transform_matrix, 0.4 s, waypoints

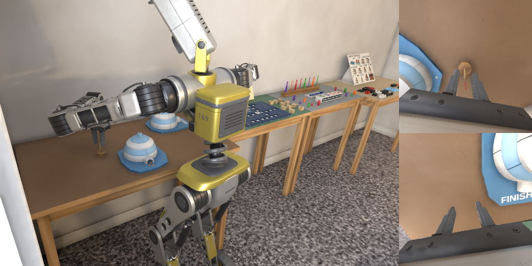R 378 -289 70, 0 0 -100, 99 -14 0, 46. L 463 225 71, 0 0 -100, 90 44 0, 28. Base. Camera -666 698 701, 64 -63 -44, -69 -73 5
right matrix: 0.136 0.991 -0.003 0.378 0.991 -0.136 0.001 -0.289 0.000 -0.003 -1.000 0.070; gripper: 0.046
left matrix: -0.438 0.899 0.002 0.463 0.899 0.438 0.002 0.225 0.002 0.002 -1.000 0.071; gripper: 0.028
base: 0.000 0.000 0.000

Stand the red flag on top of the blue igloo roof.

right matrix: 0.136 0.991 -0.002 0.378 0.991 -0.136 0.000 -0.289 0.000 -0.002 -1.000 0.070
left matrix: -0.437 0.899 0.003 0.463 0.899 0.437 0.003 0.225 0.001 0.004 -1.000 0.058
